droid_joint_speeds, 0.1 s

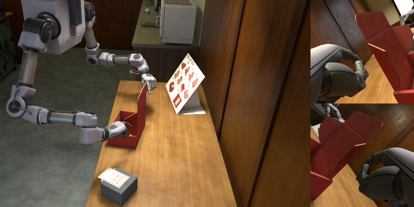R joints -5 35 100 99 -56 -80, 453 -260 930, 36 44 -82, 35 76 55, 0, tips 32 78 94, 26 110 121, 5 40 64, -11 37 58, -27 36 54. L joints -7 22 110 81 -57 -54, 441 179 942, 23 -52 -82, -55 63 -55, 0, tips 33 -78 94, 26 -110 121, 5 -40 64, -11 -37 59, -27 -36 55. Torso joints 561. Base. Camera 849 -1350 1763, -20 85 -49, 97 25 5

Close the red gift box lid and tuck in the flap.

[-0.01, 0.00, 0.00, 0.00, 0.00, 0.00, 1.00, 0.000, 0.000, 0.000, 0.000, 0.000, 0.000, 0.000, 0.000, 0.000, 0.000, 0.000, 0.000, 0.000, 0.000, 0.000, -0.01, -0.02, 0.00, -0.02, 0.02, 0.06, 1.00, 0.000, 0.000, 0.000, 0.000, 0.000, 0.000, 0.000, 0.000, 0.000, 0.000, 0.000, 0.000, 0.000, 0.000, 0.000, 0.000, 0.000, 0.000, 0.00]
